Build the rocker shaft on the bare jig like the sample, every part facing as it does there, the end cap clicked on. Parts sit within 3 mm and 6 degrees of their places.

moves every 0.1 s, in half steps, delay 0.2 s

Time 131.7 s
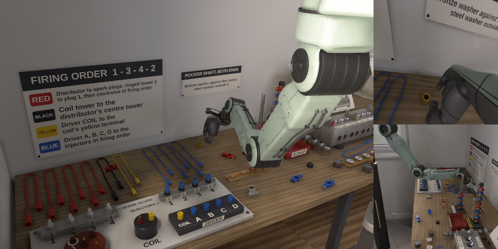C524 R522666574466594497492500600020t522529628i523584630m508552590r487548580e560617461

R488528499
R496516501i500495500
R498504499t500502500i500495500
Ri501495500
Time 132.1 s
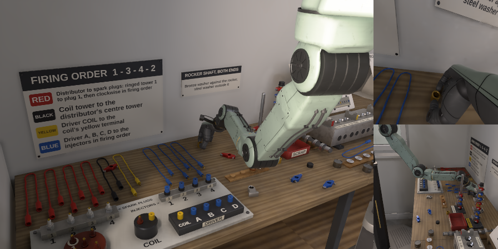C524 R518673574466594497493501600014t522533628i523579631m508552590r487548580e559616461

Rt500502500i501495500
Rt500503500i501495500
Rt500499500i500499500
Rt500502499i500497498m500500499r500500498
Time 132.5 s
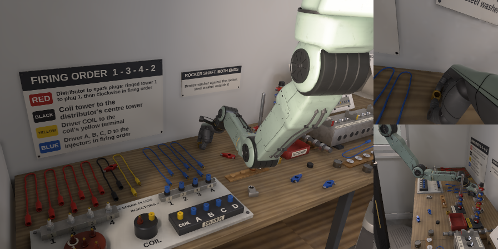C524 R518673574466594497493500600010t522535629i524574631m508552590r487548580e559616461

Rt501505498i501495497m500500496r500500496
R500496500t501507497i501494496
R504472501i501494497m500500496r500500496
R508444500t501507498i501493497m500500496r500500497
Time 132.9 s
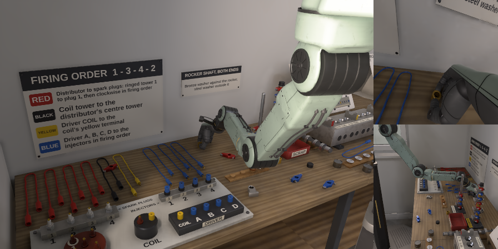C524 R518673574466594497493500600008t522536628i524573630m508553587r487548577e559617461

R526426497r500500497
R541418495500502500500m500500496r500500497
R554412495
R560410495i501492497m500500496r500501497
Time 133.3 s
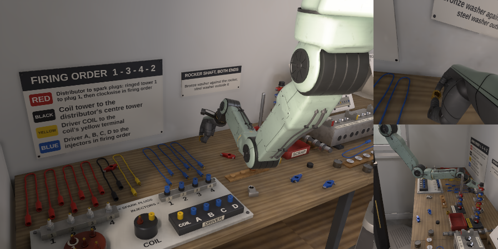C524 R522660573466594498493500600007t522537628i524573630m508553583r487548573e561617460

R562410495498502499500
R564412496m500500497r500501497
R564412494498502499500m500501497r500501498
R565412490500502500500
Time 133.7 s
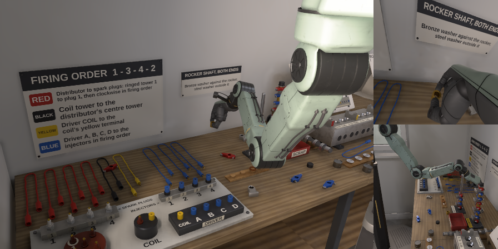C524 R535641572466594499495500600007t522537628i524573631m508553578r487549570e566616462

R568414487500502500500r500502499
R572418483498502499500
R572422482498504499500
R576424476498504499500
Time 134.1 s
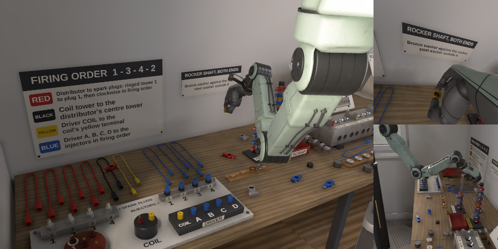C524 R550622570466594500497499600008t522537628i524573631m508554576r487551568e572613466

R579428471498504501500
R580432469499504502500
R579442467500506500500
R572450467498504499500
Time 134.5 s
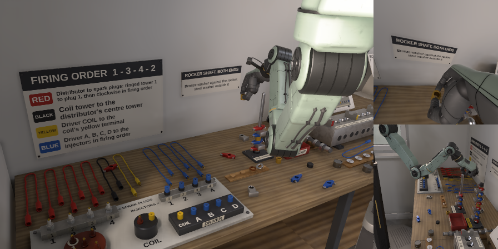C524 R567606564466594501501500600008t522537628i524573631m508554576r487552568e581609469

R553462474498502499500
R534476483498502499500
R517488492
hold
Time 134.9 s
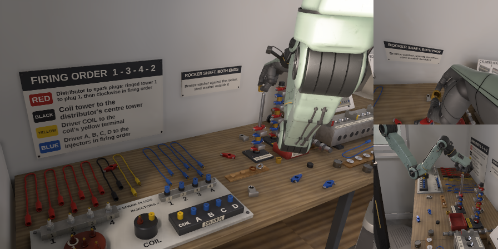C524 R581596558466594502504500600008t522537628i524573631m508554576r487552568e588607470

hold
R500500500
hold
hold
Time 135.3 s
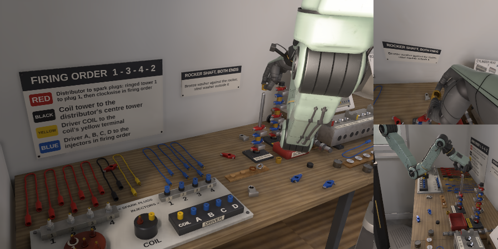C524 R582596557466594501505500600008t522537628i524573631m508554576r487552568e588607470

R501512498499500502500
R501526498501500504500
R501530498
R500526500
R500530500
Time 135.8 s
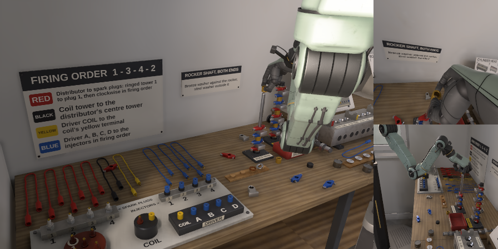C524 R582599557464593502505500600008t522537628i524573631m508554576r487552568e588609468

R499540498
R501556498
R501572498
R501584498
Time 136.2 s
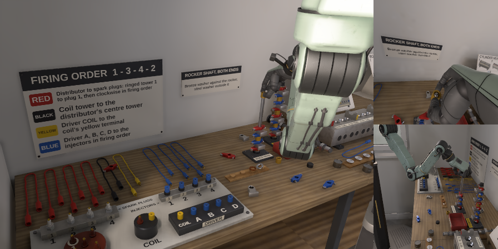C524 R582607557464593502505500600008t522537628i524573631m508554576r487552568e587613464

R501588498
R501586498
R501580498t500505498i501494497
R501562498t500502499i500498499
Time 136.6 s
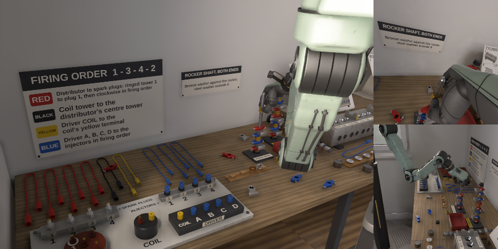C524 R582625557464593501504500600008t522537628i524573631m508554576r487552568e585619455

R501542498t500499500i500501500
R501520498
Rt500498500
Ri500501500
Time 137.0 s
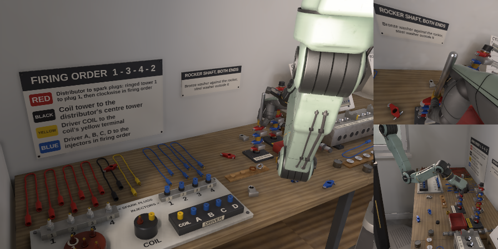C524 R582637557464593501505500600009t522536629i524575631m508554576r487552568e584622451

Rt500496501i500503500
Rt500494500i499508499m500499504r500499503
Rt500493500i499509499m500498508r500497507
Rt500496500m500498509r500497508
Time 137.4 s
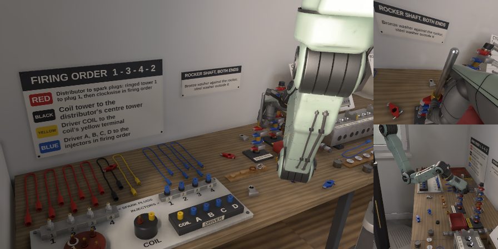C524 R582637557464593502505500600014t522533629i524577631m508554576r487552568e584622451

Rt500499500i500502500m500500507r500498508
R500496500t500501500m500501506
R504478499r500500503
R515462500
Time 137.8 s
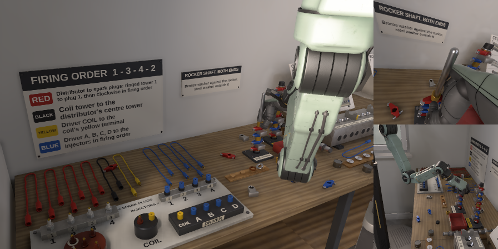C524 R582637557464593502505500600021t522528629i523584630m508552586r487548577e584622451

R534462499m500500501r500500501
R549468498
R547458497500496500500
R530438496500494500500
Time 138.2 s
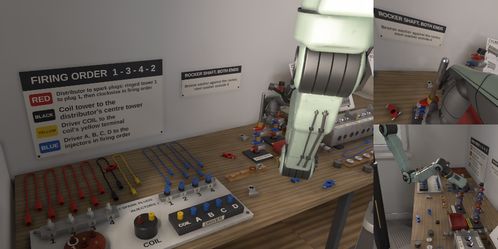C524 R587630557464593502505500600021t522529629i523584630m508552589r487548579e587619454

R508416494500490500500
R493402494500488500500
R487396496500486500500
R480398496498484499500
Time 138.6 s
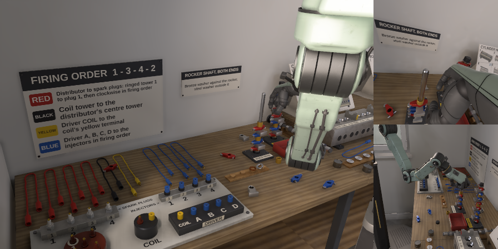C524 R592615556464593500499499600021t522529629i523584630m508552589r487548580e593613462

R468408495498482499500
R454426493500478500500
R438464490500476500500
R426502489500474500500
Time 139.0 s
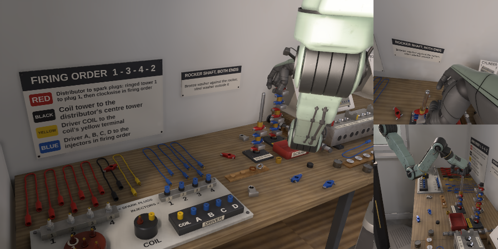C524 R587594555465594496486500599021t522529629i523584630m508552589r487548580e594603472

R420536489499476502500
R420558489498478501500
R420568487500480500500
R423570486500482500500
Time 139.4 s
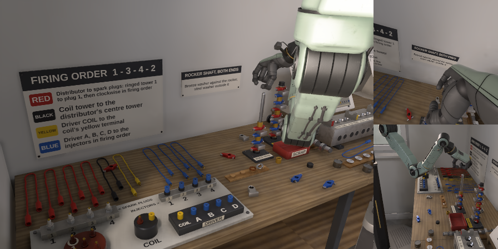C524 R570596552466594489468500595021t522529629i523584630m508552589r487548580e587606472

R425574484500484500500
R429574486500486500500
R431576486502486501500
R431576486502488501500
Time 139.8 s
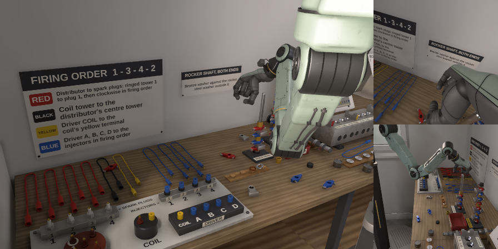C524 R554612548469594484456500590021t522529629i523584630m508552589r487548580e578614465

R431576486500488500500
R437570486500488500500
R451556490499490502500
R465540492501494502500
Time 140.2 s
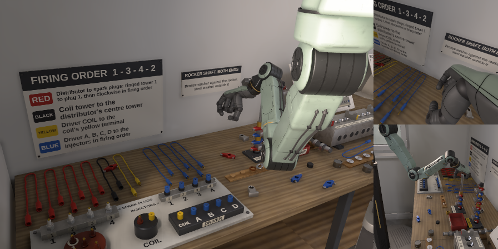C524 R538629545471594481447500585021t522529629i523584630m508552589r487548580e571619457

R483520495502498501500
R494506498
hold
R500500500
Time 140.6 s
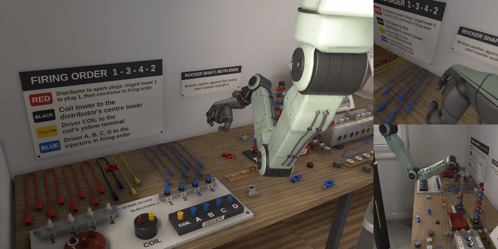C524 R532637544471594480443500582021t522529629i523584630m508552589r487548580e569621455

hold
R500510500e500510500
R500526500e500526500
R500540500e500538500
R500542500e500542500
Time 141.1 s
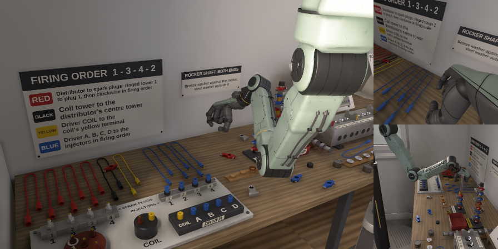C524 R532638544471594480443500582021t522529629i523584630m508552589r487548580e569624455

R500538500e499540502
R500526500e501530502
hold
hold
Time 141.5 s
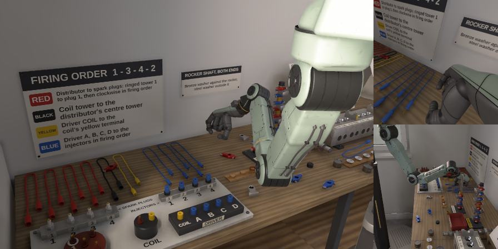C524 R532647544471594480443500582021t522529629i523584630m508552589r487548580e569632455

hold
hold
hold
R474504495500496500500
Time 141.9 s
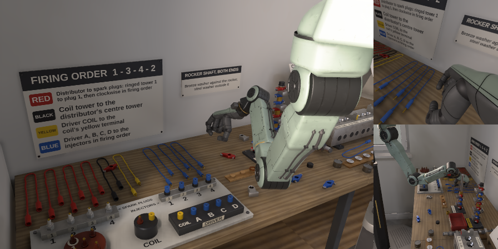C524 R532648544471594480443500582021t522529629i523584630m508552589r487548580e569632455

R445508490500492500500
R421512485500490500500
R407514483500490500500
R403514484500488500500
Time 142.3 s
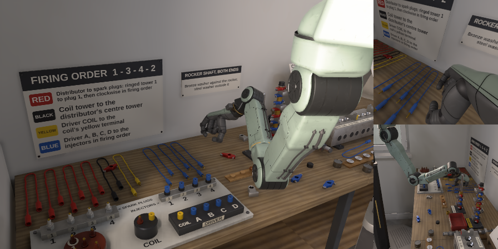C524 R521649542472594479439500579021t522529629i523584630m508552589r487548580e565632454

R403512484500488500500
R403514482500488500500
R401514482502488501500
R401514482502488501500
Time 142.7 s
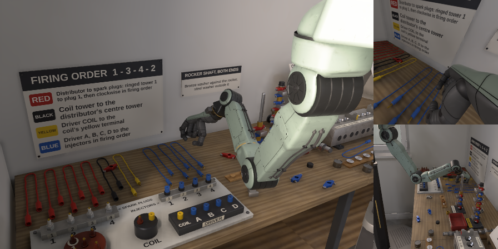C524 R500652538475594476432501573021t522529629i523584630m508552589r487548580e556631455

R401514483501488502500
R401514483499488502500
R403514484500488500500
R403514484502488501500
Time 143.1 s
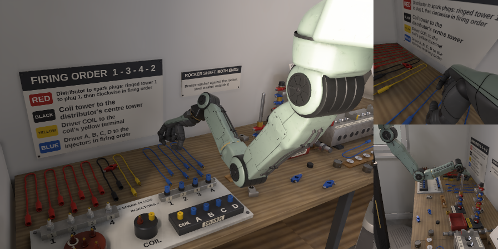C524 R478656534477594474425501566021t522529629i523584630m508552589r487548580e547629456

R403514482502488501500
R403512482501488502500
R401512483501488502500
R401514483502488501500
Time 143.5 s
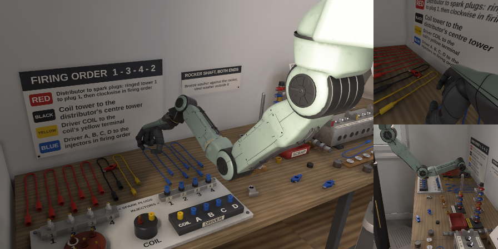C524 R456659530480594472419501559021t522529629i523584630m508552589r487548580e536623459

R403512484502490501500
R410512486501490502500
R420510487501490502500
R440508491502494501500
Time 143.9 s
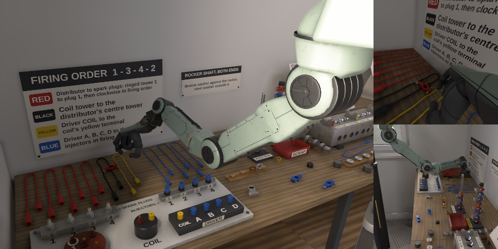C524 R435662526483594470414500551021t522529629i523584630m508552589r487548580e524614462

R462504495502496501500
R484502499
hold
hold
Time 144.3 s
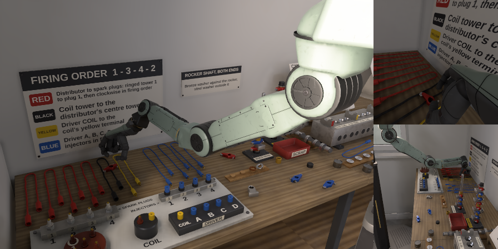C524 R425663524484594470412500547021t522529629i523584630m508552589r487548580e517607465

hold
R500500500
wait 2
R506472495498492499500
R511448491498486499500
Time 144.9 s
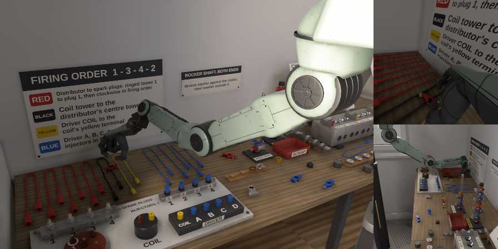C524 R425663524484594470412500547021t522529629i523584630m508552589r487548580e518607464

R513442491500486500500
R511454491500486500500
R506472495
hold
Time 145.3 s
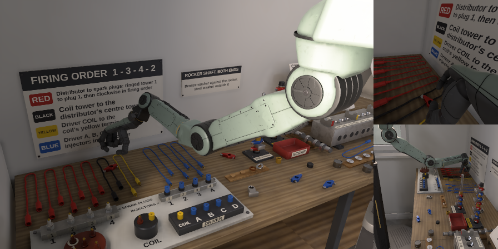C524 R428654522486594469408500539021t522529629i523584630m508552589r487548580e518606466

hold
hold
hold
R500504500e500506500
